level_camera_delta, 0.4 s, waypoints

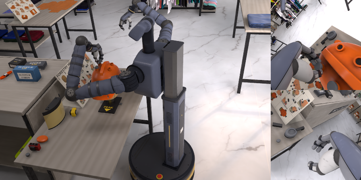R -150 836 2066, 0 100 0, -99 0 -17, 33, tips 15 23 124, 24 70 125, 7 71 125, -10 40 66, -21 40 59. L -314 827 1524, 1 100 5, -44 5 -90, 15, tips 15 -29 124, 23 -59 125, 6 -60 125, -10 -43 56, -22 -42 51. Base. Camera 1163, -5 58 81, 100 9 0

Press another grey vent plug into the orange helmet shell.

R500500500500500500499t500500500r500500500l500500500 L499508500497500496485t502477492i498510496m499514493r500500500l500500500 B500500500
